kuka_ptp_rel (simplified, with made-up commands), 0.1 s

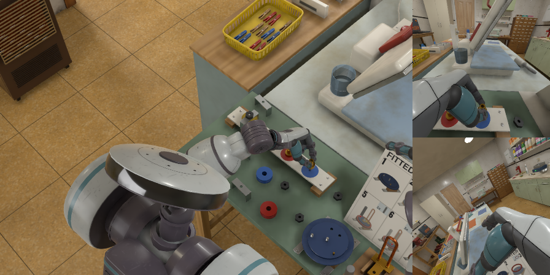R joints 58 75 -7 131 -110 62 -77, 618 -284 1386, 43 77 -47, 87 -50 -2, 119, tips 21 -14 152, 30 130 154, 6 130 155. L joints 35 21 -24 114 21 -71 57, 689 44 891, 11 -54 -83, -98 -21 1, 2, tips 22 -40 153, 25 -69 155, 9 -56 78. Torso joints 504. Camera -258 -520 2547, 39 44 -81, 68 -73 -6

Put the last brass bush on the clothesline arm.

L: PTP_REL {A1 -0.16, A2 -0.01, A3 -0.03, A4 -0.18, A5 -0.08, A6 0.31, A7 -0.07}
L: GRIP(0.0)
